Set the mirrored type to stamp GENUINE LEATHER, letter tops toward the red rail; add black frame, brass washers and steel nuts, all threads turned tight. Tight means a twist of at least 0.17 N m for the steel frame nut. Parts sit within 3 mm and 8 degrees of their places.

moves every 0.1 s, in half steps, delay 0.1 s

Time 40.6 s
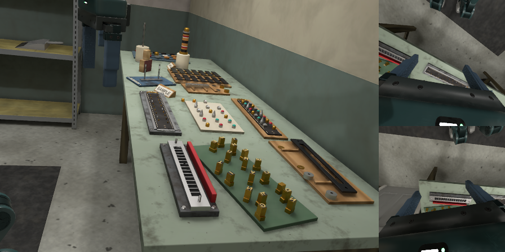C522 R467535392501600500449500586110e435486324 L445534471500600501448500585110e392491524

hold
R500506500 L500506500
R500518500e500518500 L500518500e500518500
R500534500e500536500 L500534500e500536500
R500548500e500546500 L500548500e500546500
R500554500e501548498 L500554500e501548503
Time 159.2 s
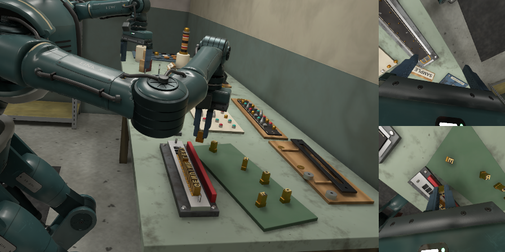C522 R516579445501600500600499494013e494541374 L458567570500600500416500555110e388530590

R450506480501448503500
R470506488499468502500
R487504495499486502500
R496504499
hold
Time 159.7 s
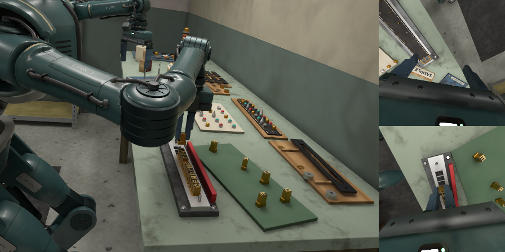C522 R508581442500600500598500521013e492541370 L458567570500600500416500555110e388530590

hold
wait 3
R500504500
R499510502
R499518502
R500522500
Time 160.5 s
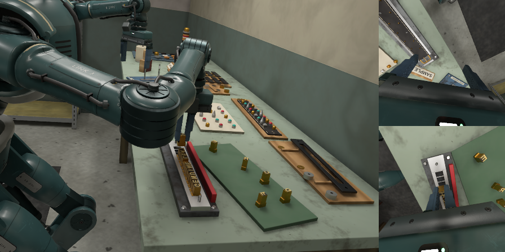C522 R508582442500600500598500521013e492542370 L458567570500600500416500555110e388530590

R500522500
R500518500
R500514500
R499512497
R498510499
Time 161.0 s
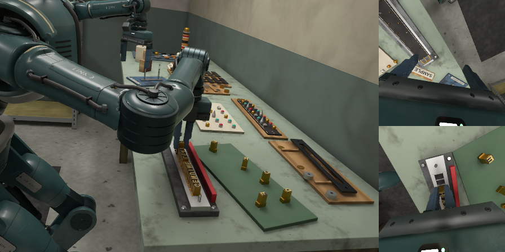C522 R509587442500600500598500521013e491545369 L458567570500600500416500555110e388530590

R500508500
hold
hold
hold
R500502500
R500506500500500500510
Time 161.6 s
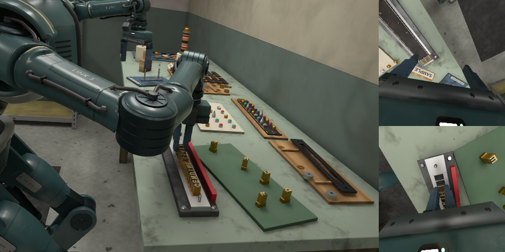C522 R508589442500600500598500521013e491545369 L458567570500600500416500555110e388530590

R500506500500500500509
hold
hold
R500498500
R500490500
R502480501500498500500
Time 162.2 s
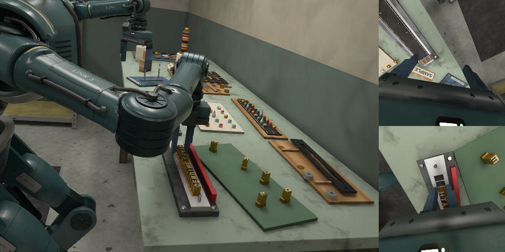C522 R508589442500600500598500521022e491545369 L458567570500600500416500555110e388530590

R505472504500486500500
R510468508500470500500
R520474514500444500500
R529484520500422500500
R535494525500404500500
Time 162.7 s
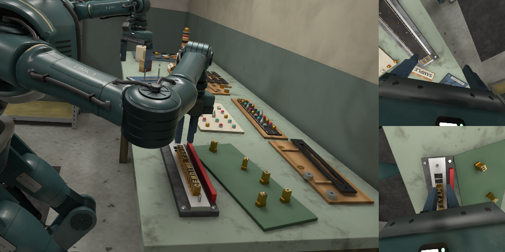C522 R512582444500600500587500550022e494542373 L458567570500600500416500555110e388530590

R539500526500392500500
R540502529501386498500
R540504529501386498500
R538502528500388500500
R538502528500388500500
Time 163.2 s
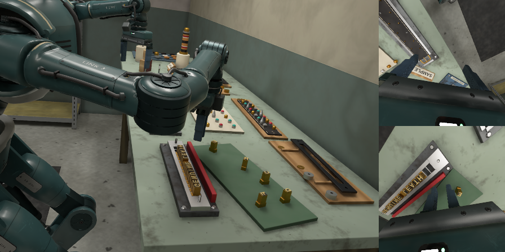C522 R522582452500600500505500600022e497540383 L458567570500600500416500555110e388530590

R537504525502398501500
R534504522502408501500
R524504516501430498500
R513506510501456498500
R507506505500478500500
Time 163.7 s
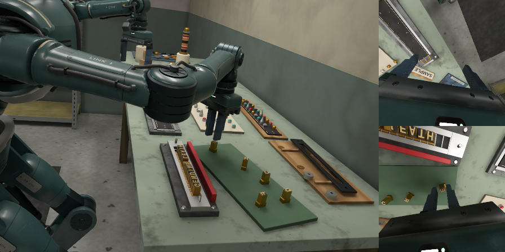C522 R530583457500600500432500573022e498538390 L458567570500600500416500555110e388530590

hold
R500502500
hold
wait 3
R500502500
R500504500
